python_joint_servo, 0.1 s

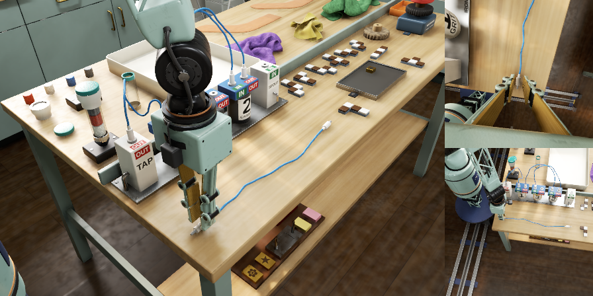R joints 41 34 132 0 15 136, 450 -371 41, 0 0 -100, 4 -100 0, 23. Torso joints 101. Camera 98 -810 641, 55 57 -61, 69 -72 -5
arm.servo_j([0.723, 0.591, 2.298, 0.004, 0.255, 2.369])
arm.gripper.move(0.023)
torso.move(0.101)

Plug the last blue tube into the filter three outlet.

arm.servo_j([0.723, 0.617, 2.303, 0.003, 0.220, 2.371])
